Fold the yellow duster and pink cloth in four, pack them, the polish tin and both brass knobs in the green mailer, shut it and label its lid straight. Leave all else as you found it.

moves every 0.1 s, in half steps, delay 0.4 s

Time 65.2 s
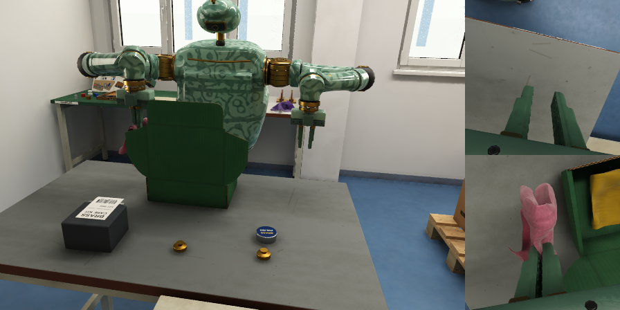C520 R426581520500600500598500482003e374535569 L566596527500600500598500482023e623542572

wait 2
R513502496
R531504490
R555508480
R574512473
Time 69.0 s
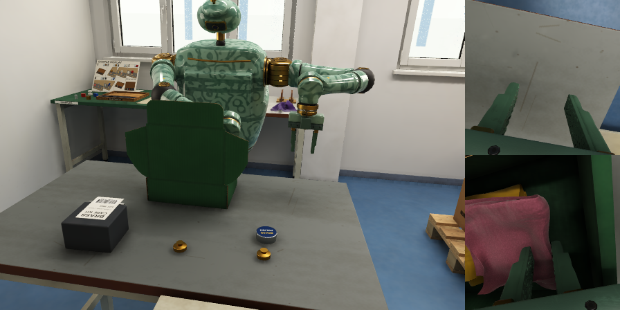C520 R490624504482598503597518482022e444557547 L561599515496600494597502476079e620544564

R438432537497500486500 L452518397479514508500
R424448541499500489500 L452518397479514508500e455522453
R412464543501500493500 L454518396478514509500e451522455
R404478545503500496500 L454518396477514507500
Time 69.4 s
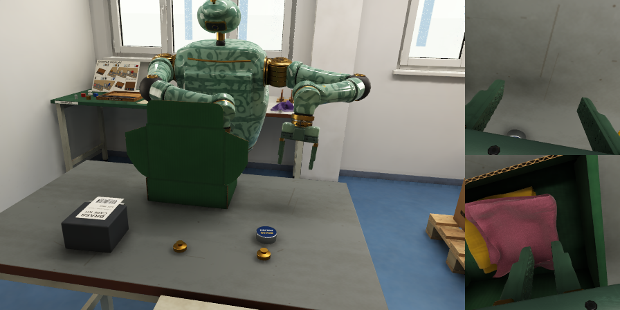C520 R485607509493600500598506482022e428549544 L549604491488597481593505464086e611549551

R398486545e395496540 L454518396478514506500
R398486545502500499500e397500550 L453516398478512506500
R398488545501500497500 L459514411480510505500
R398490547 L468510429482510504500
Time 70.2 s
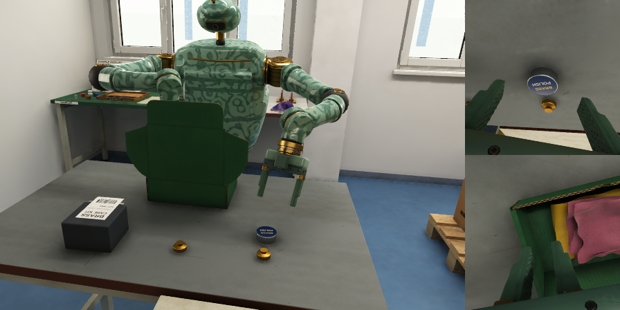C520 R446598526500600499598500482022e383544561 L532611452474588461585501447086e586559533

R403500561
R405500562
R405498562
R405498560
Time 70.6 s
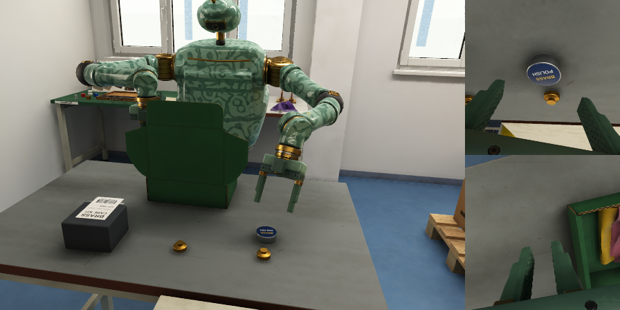C520 R423597540501600499598499482022e366543580 L530611449473587459584500446086e584560532

R405500560
R412500556
R431498545
R453498532
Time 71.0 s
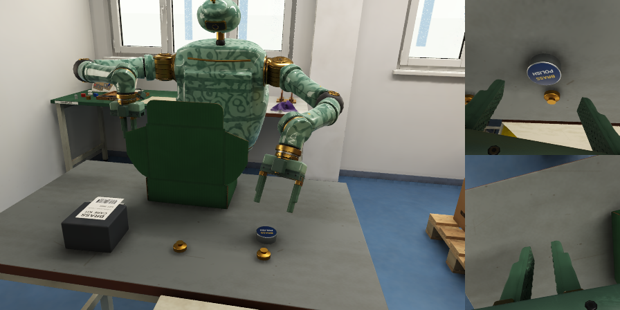C520 R406597551501600499598499482022e355543604 L530611449473587459584500446086e584560532

R477500516
hold
hold
hold
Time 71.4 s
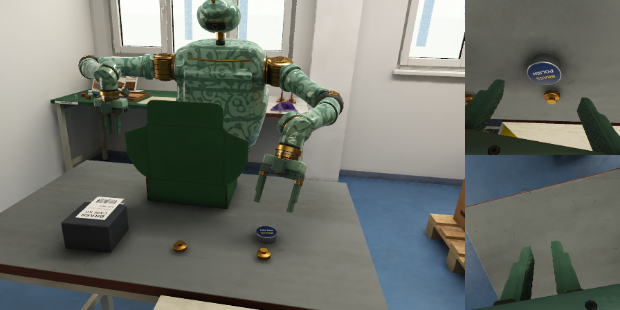C520 R391597560501600499598499482022e353542623 L530611449473587459584500446086e584560532

hold
hold
L501498502
hold
hold
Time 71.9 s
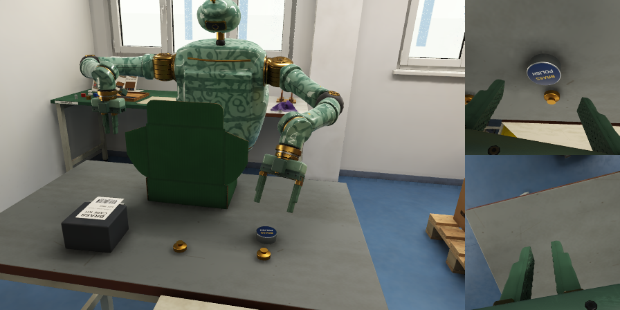C520 R390597561500600500598500482022e353542624 L530611449473587459584500446086e584560532

hold
L498510496
L497522493
L491540486
L488552479
L486556480
L489548481
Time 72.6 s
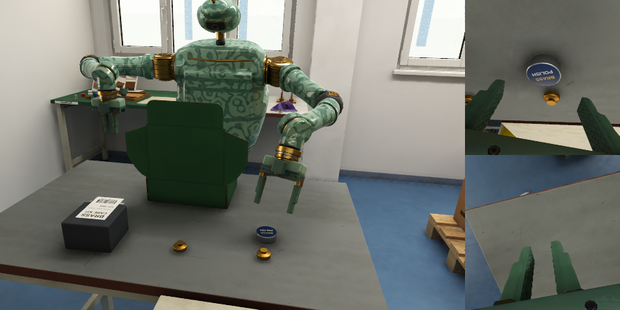C520 R390597561500600500598500482022e353542624 L530614448474587459584500446086e583561532

L491536486
L493524490
L497512493
L498504496
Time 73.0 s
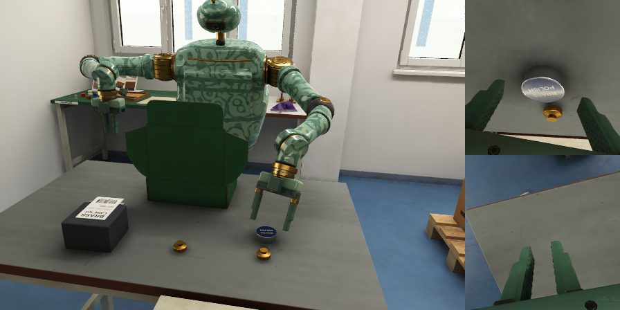C520 R390597561500600500598500482022e353542624 L527625444473587459584500446086e574566530

hold
L501500502
hold
hold
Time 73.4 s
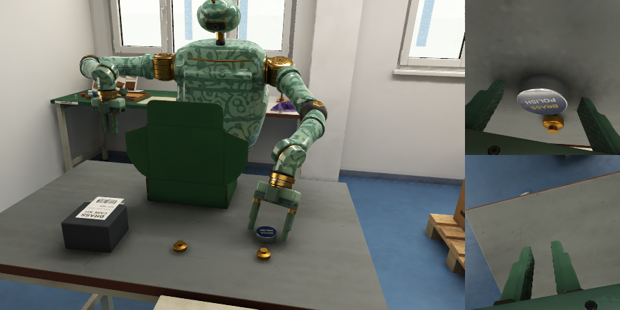C520 R390597561500600500598500482022e353542624 L526629442473587459584500446086e571568530

L501498502500500500460
L501498502500500500460
L500498500500500500460
L500500500498500501490
L500500500498500501490
L501500502500500500490
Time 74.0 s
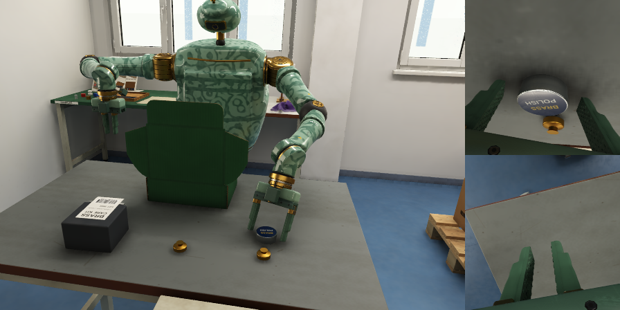C520 R390597561500600500598500482022e353542624 L526629442473587459584500446054e571568530

hold
hold
hold
hold
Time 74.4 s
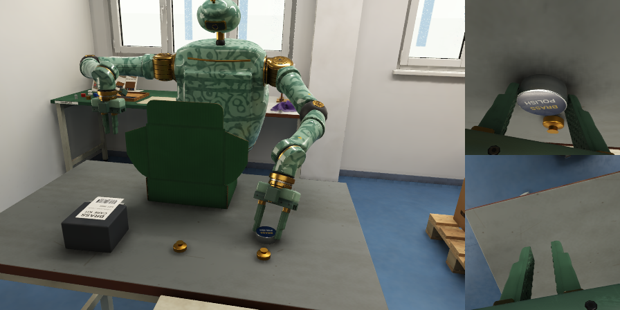C520 R390597561500600500598500482022e353542624 L526629442473587459584500446054e571568530

L501488502
L502476504
L504456509
L509442518
L514440538502500499500
L519446562e573470522
L522454583503502496500
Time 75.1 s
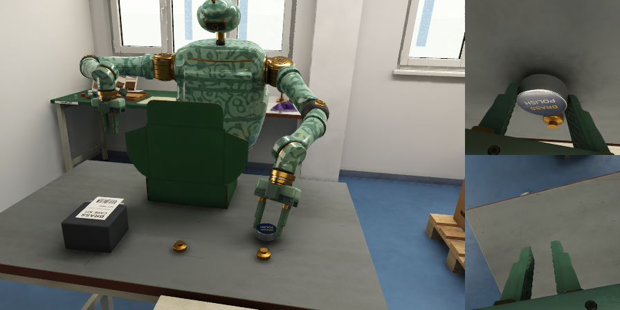C520 R390597561500600500598500482022e353542624 L527624443473587459584500446054e574566530

L520460597505502496500
L505464602505502497500
L488468604505502497500
L472470603505502496500
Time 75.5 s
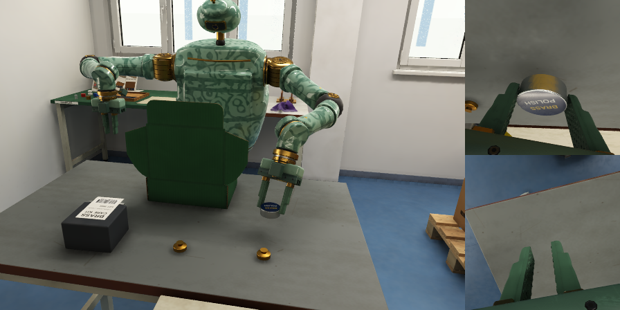C520 R390597561500600500598500482022e353542624 L531613455475588459584499446054e589560535

L461472599505502496500
L446476586505502497500
L431478573505502497500
L414480557505502496500
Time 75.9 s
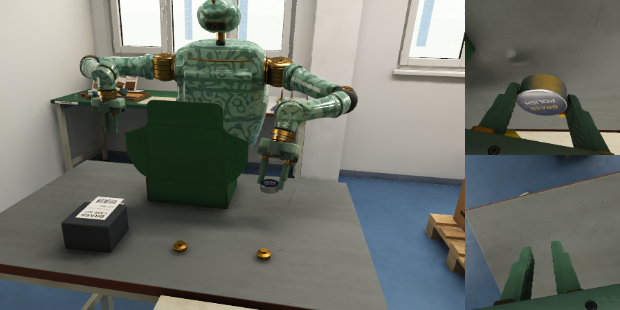C520 R390597561500600500598500482022e353542624 L529606477477589461584497445054e600556541

L403482543503502496500
L399490536503502496500e417488447
L402498532503502496500
R499498503500502500500 L413522527503502496500
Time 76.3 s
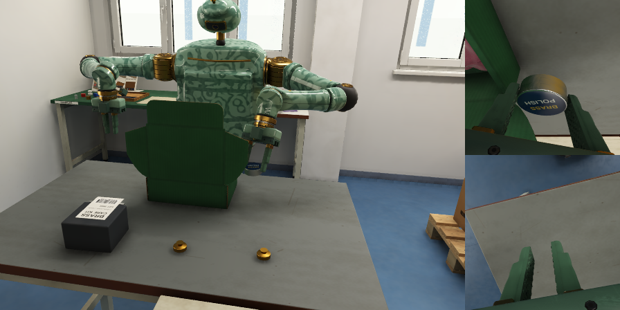C520 R390597561500600500598500482022e353542624 L512600494479591464583496444054e594554537

L426550521
L439572516502502499500
R502500499 L452580512502502499500
L470576508
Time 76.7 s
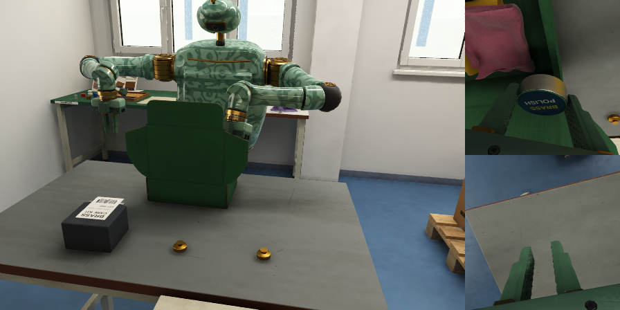C520 R389597561500600500598500481022e353542624 L494602499482592466582495443054e576553527

L485566505500500500500
L496554502
L500540500
L501522502
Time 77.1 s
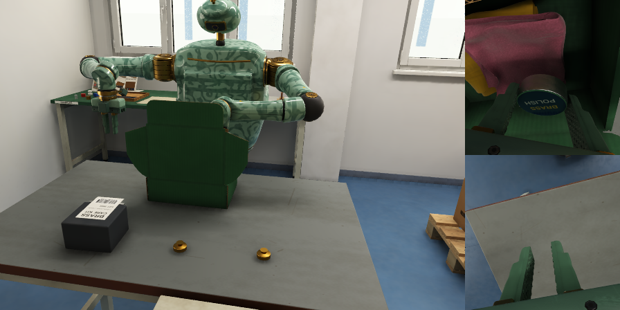C520 R390597561500600500598500481022e353542624 L483618502483593467582495443054e565563526

L501510502500500500516
L503504501
hold
L502496499
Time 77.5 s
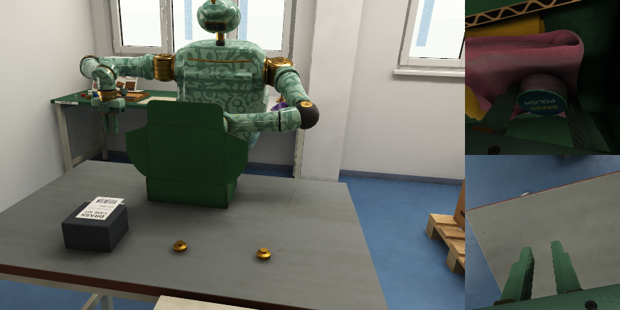C520 R390597561500600500598500481022e353542624 L482626502482593467582495443054e564568528

L501496502
L501496502
hold
hold
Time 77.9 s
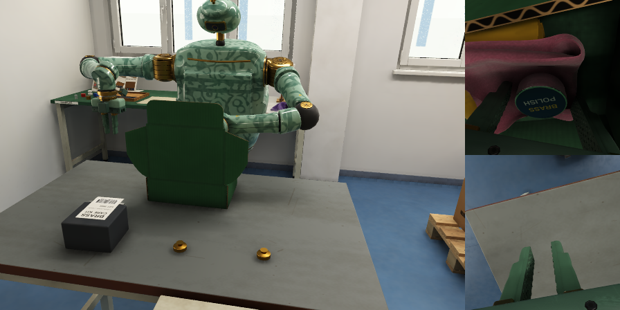C520 R390597561500600500598500481022e353542624 L483627502483593467582495443070e564569528

hold
L500488500
L500472500
L506450499
L514430497
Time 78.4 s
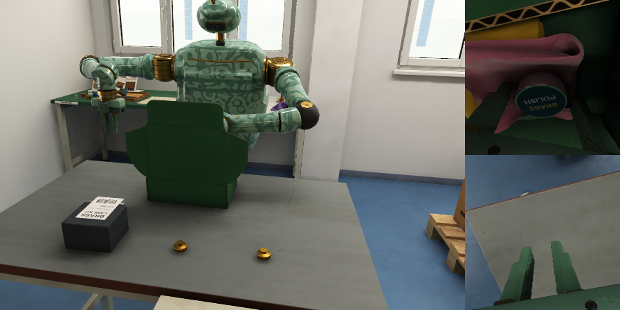C520 R390597561500600500598500481022e353542624 L483627502483593467582495443070e564568528

L529416495498500501500
L545414492499500503500
L559424485497498504500
L570442475497498504497
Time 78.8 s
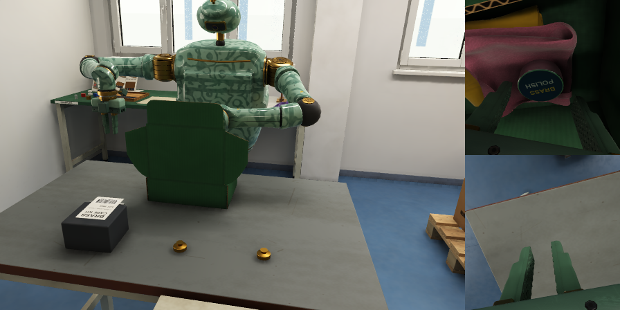C520 R390597561500600500598500481022e353542624 L484617502482593467582495443070e566563526

L580470463495498504500
L588494453495496504500
L593510448495496504500
L595514447494496505497
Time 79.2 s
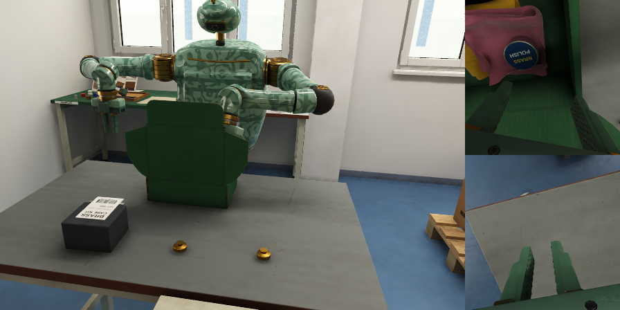C520 R390597561500600500598500481022e353542624 L496601498480592465582496443067e578554528

L596516447493496503500
L595516447493496503500
L595516447494494505500
L597516448494494505500
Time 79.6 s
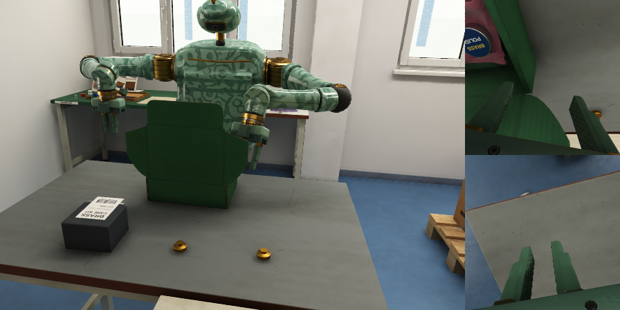C520 R390597561500600500598500481022e353542624 L518602486478589461584497446064e595555537

L596514447494496505500
L596514447494496505500
L595514447491496504500
L590514452493496503500
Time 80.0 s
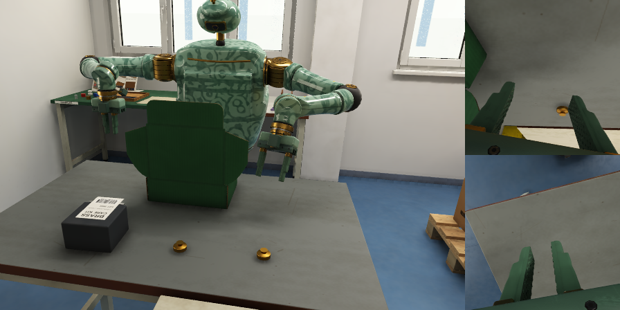C520 R390597561500600500598500481022e353542624 L536605476476587457586498448064e605556546

L572510461495496503500
L551508473495496503500e504496505
L526504485
L509500496
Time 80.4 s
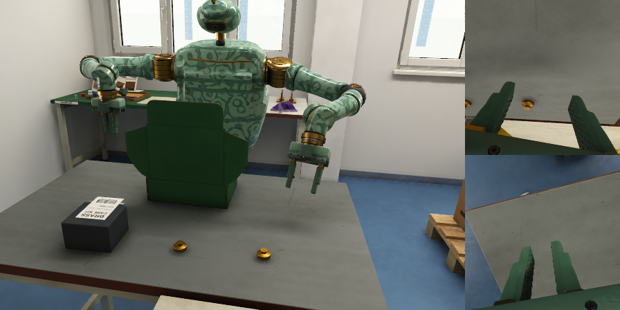C520 R390597561500600500598500481022e353542624 L557608464474584452587499451064e610556552

hold
hold
L500498500
B499503493
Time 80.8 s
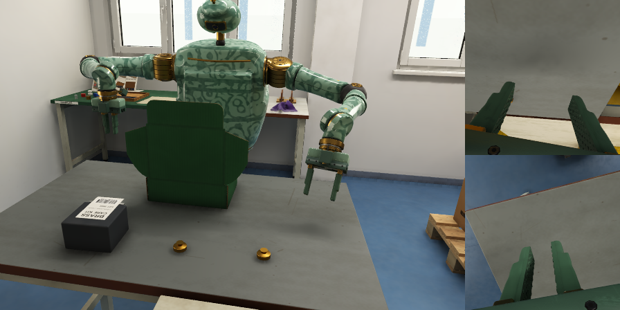C520 R390597561500600500598500481022e353542624 L564610461474582450588499452064e611556552

B498507481
B497512467
B496516455
B496520445
B495524437
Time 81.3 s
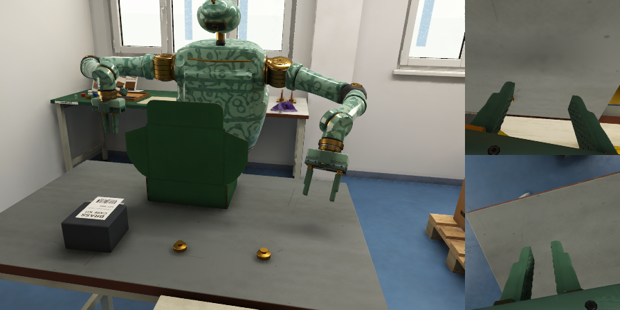C520 R389597564500600500598500479022e354542627 L561610459473582450587499450064e610556550

B494526430
B494528426
B495528425
B495527427
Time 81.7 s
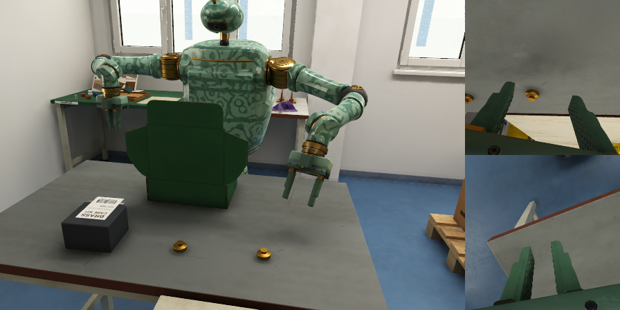C520 R388597581500600500593500463022e364542650 L541610451465582455578499437064e604556532

B495525431
B495523438
B495520446
B496516457
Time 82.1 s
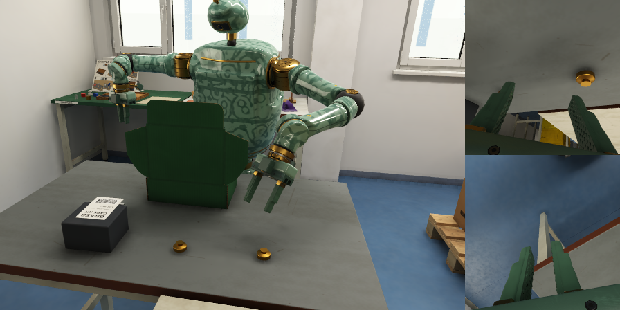C520 R392597606500600500583500444022e383542678 L512610445456582464562499421064e591556510

B497511469
B499506483
hold
hold
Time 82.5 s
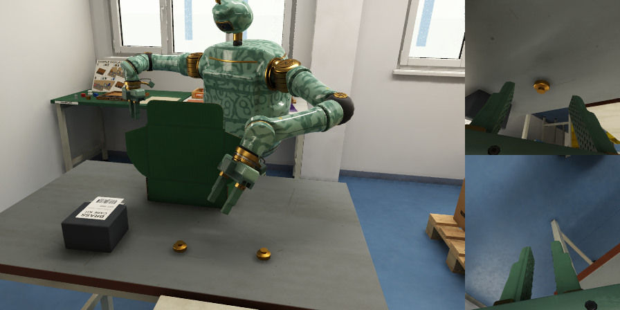C520 R398597625500600500571500430022e401542696 L488610445450582473547499412064e578556496

hold
L501498502
hold
hold
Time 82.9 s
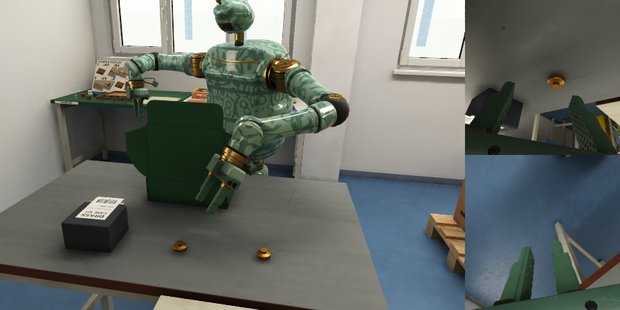C520 R399597626500600500570500429022e405542699 L485610445450582474545499411064e576556494

L498502487
L493506472499498503500
L483510455500498504500
L477512449500498504500
L479508461499498503500
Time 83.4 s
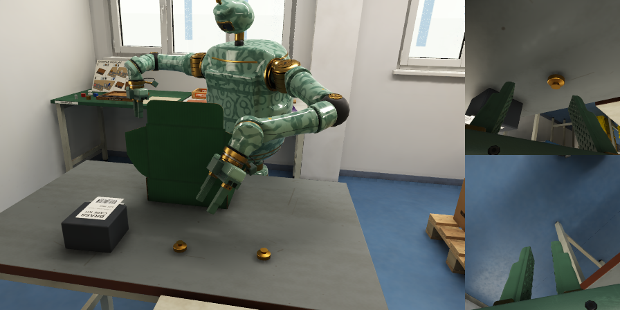C520 R399597626500600500570500429022e405542699 L485610444450582474545499411064e575556494

L488502479
L497500493
L499500498
hold
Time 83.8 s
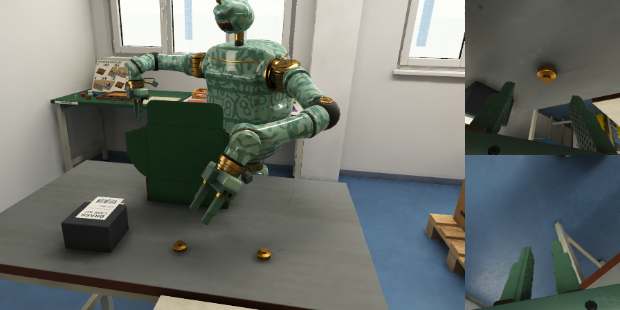C520 R399597626500600500570500429022e405542699 L481612435448581473546500411064e567559492

hold
L496508497
L490520494
L479538488
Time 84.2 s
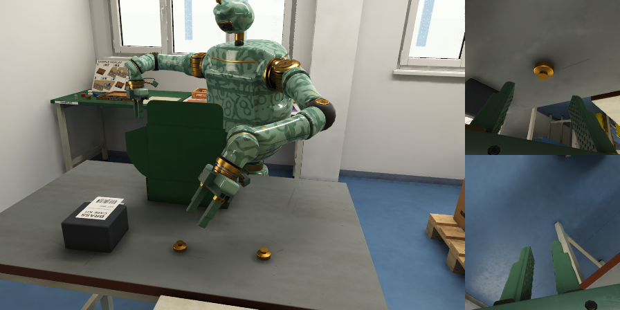C520 R399597626500600500570500429022e405542699 L480612434448581473546500411064e566560492

L472550484
L472552484
L475546485
L480534487
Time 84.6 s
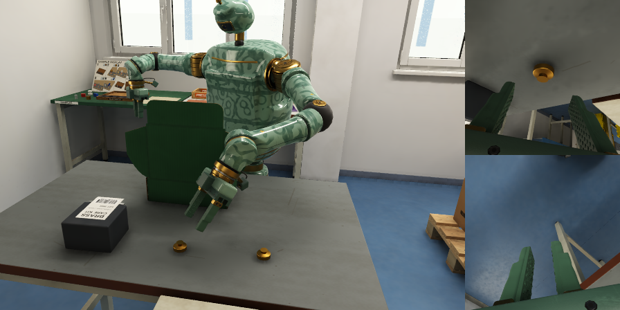C520 R399597626500600500570500429022e405542699 L478617432448581473546500411064e562562492

L485524492
L492514497
hold
hold
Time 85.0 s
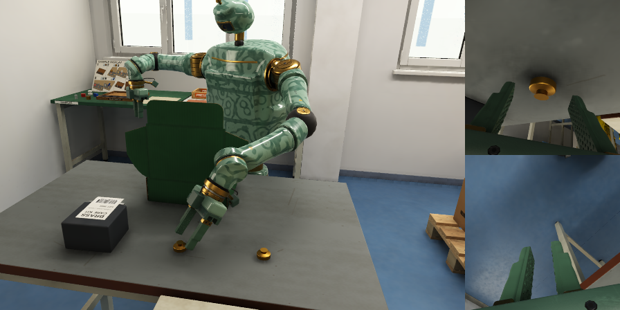C520 R399597626500600500570500429022e405542699 L472627429448581473546500411064e551567494

hold
L500500500498500501460
L500500500500500500460
L503500501500500500460
L500498500500500500490
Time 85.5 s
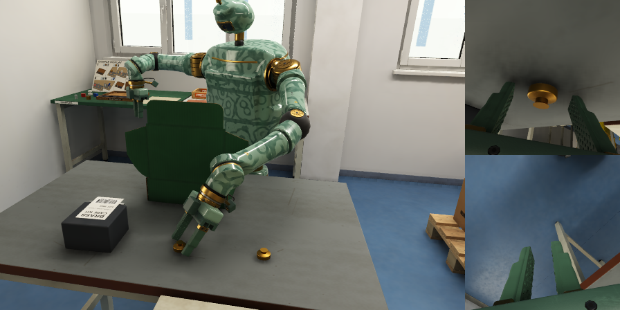C520 R399597626500600500570500429022e405542699 L471629428448581473546500411064e549568494

L500498500500500500490
L500498500500500500490
hold
hold
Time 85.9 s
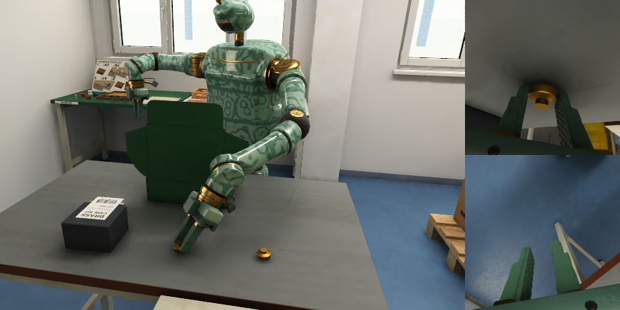C520 R399597626500600500570500429022e405542699 L471629428448581473546500411032e549568494

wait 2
L503488501
L504474505
L510456506
L520444510
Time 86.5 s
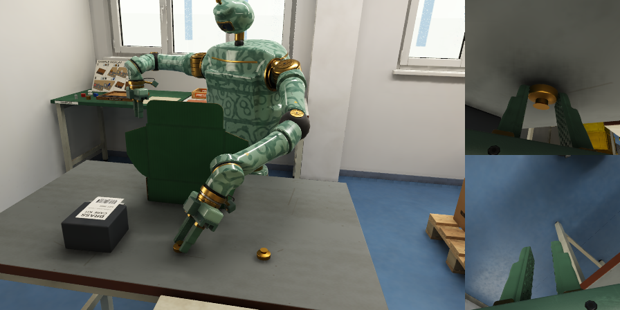C520 R399597626500600500570500429022e405542699 L471629428448581473546500411032e549568494

L536438520502504499500
L557440530502508499500e577462494
L574442538503510496500
L584446544503512496500
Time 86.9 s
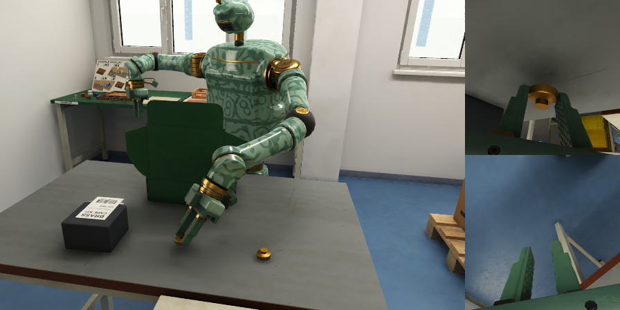C520 R399597626500600500570500429022e405542699 L473621429448581472547500412032e555565493

L589448546505512496500
L590450548505512496500
L590448548505514496500
L590448548505514496500
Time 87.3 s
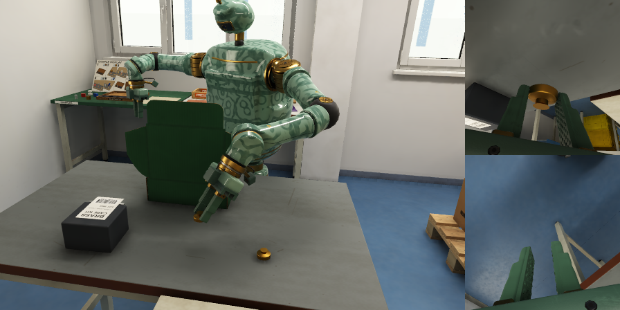C520 R399597626500600500570500429022e405542699 L488608437448582476541499409032e574556493

L589448546505512496500
L589450546503512496500
L592450547503514496500
L592448547505514496500
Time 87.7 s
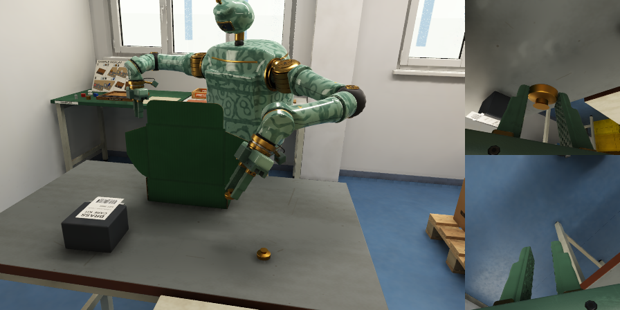C520 R399597626500600500570500429022e405542699 L509596448449585483532500405032e593548500

L589448546505512496500
L582452549503512496500e550470558
L560462560503512496500
L530478572505514496500
